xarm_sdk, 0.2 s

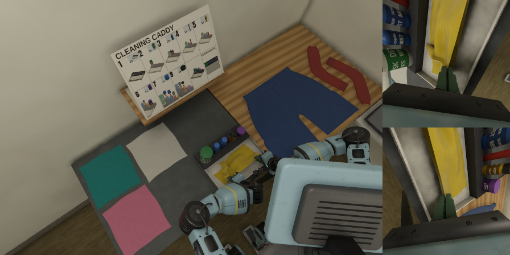R 423 -252 40, 57 1 -82, 82 0 57, 2. L 426 -67 40, 57 1 -82, -82 0 -57, 2. Base. Camera 369 233 1210, 32 -24 -92, -60 -80 0
right.set_servo_cartesian([422.9, -251.8, 40.1, 145.2, -0.4, 90.4])
right.set_gripper_position(18)
left.set_servo_cartesian([425.9, -66.8, 39.7, -145.6, 0.5, -89.7])
left.set_gripper_position(18)
base.move(0.0, 0.0, 0.0)

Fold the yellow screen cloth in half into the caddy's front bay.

right.set_servo_cartesian([415.3, -251.4, 34.8, 143.1, -0.7, 90.4])
right.set_gripper_position(0)
left.set_servo_cartesian([418.2, -66.4, 34.3, -143.1, 0.5, -89.7])
left.set_gripper_position(0)
base.move(0.1, 0.1, 0.0)
